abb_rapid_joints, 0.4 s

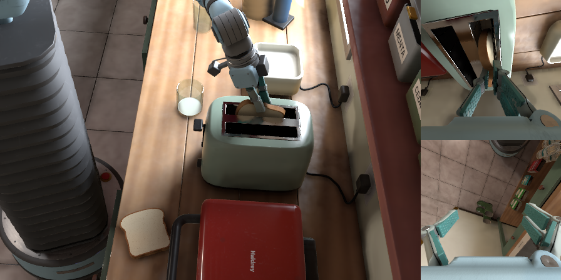R joints 70 0 45 0 -115 0, 553 -212 266, 0 0 -100, 0 100 0, 120. L joints 10 68 93 49 -92 62, 363 578 218, 17 34 -93, -88 48 1, 7. Torso joints 488. Camera 1008 210 1059, -55 21 -81, 30 95 4
T_ROB_R: MoveAbsJ [69.7,0.0,45.3,0.0,-115.1,0.0], vmax, fine, tool0;
T_ROB_R: g_MoveTo 120.0;
T_ROB_L: MoveAbsJ [10.2,68.3,92.9,48.5,-91.6,61.7], vmax, fine, tool0;
T_ROB_L: g_MoveTo 6.7;
Set_torso [488.1];

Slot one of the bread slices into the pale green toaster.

T_ROB_L: MoveAbsJ [10.2,68.3,92.8,48.5,-91.6,61.6], vmax, fine, tool0;
T_ROB_L: g_MoveTo 25.8;
